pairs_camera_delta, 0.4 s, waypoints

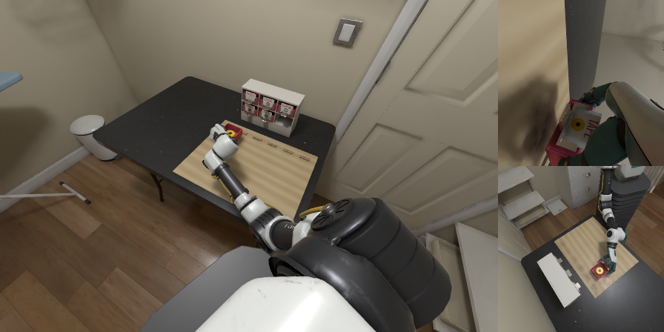R -106 -138 827, 36 -22 90, -88 -39 25, 79, tips 16 2 125, 23 97 126, 7 95 125, -10 41 57, -21 41 52. Base. Head -40 49. Camera 1387, 5 -61 -79

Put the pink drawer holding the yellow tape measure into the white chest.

position x=+93 y=-6 z=-9 rotation rx=-0.1 ry=-0.1 rz=+0.0 grip=-15 thumb thumb_x=-1 thumb_y=+18 thumb_z=+0 index index_x=+0 index_y=-7 index_z=+1 middle middle_x=+0 middle_y=-11 middle_z=-1 ring ring_x=-1 ring_y=+2 ring_z=-2 little little_x=+0 little_y=+0 little_z=+0 | base forward=+0 left=+0 turn_left=+0.0
